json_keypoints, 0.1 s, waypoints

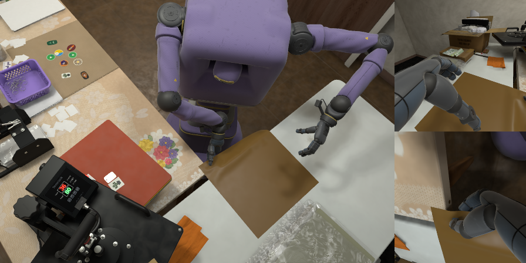R 468 -5 2, 99 5 -11, -11 -1 -99, 0, tips 24 35 105, 26 48 106, 7 48 106. L 429 314 236, 10 -61 -79, -100 -6 -7, 83, tips 17 11 104, 26 -92 106, 7 -92 106. Camera 1002 -172 1279, -47 6 -88, -8 99 11
{"right": {"points": [348.9, -10.9, 15.1, 469.1, -5.2, 12.3, 467.0, -5.4, -7.6], "thumb": [23.9, 34.6, 104.6], "index": [26.3, 48.3, 106.1], "middle": [7.2, 48.3, 106.1]}, "left": {"points": [417.5, 387.3, 330.8, 378.1, 311.1, 232.5, 480.2, 317.6, 240.0], "thumb": [17.1, 10.7, 103.9], "index": [26.3, -92.1, 106.5], "middle": [7.2, -92.1, 106.5]}}

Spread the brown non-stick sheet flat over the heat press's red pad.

{"right": {"points": [351.3, -15.5, 40.9, 471.5, -8.8, 40.4, 469.9, -10.5, 20.6], "thumb": [24.0, 37.1, 104.0], "index": [26.3, 45.9, 105.6], "middle": [7.2, 45.8, 105.6]}, "left": {"points": [417.8, 387.6, 330.6, 378.0, 311.2, 232.6, 480.2, 317.6, 239.9], "thumb": [17.0, 10.6, 103.9], "index": [26.3, -91.7, 106.6], "middle": [7.2, -91.7, 106.6]}}
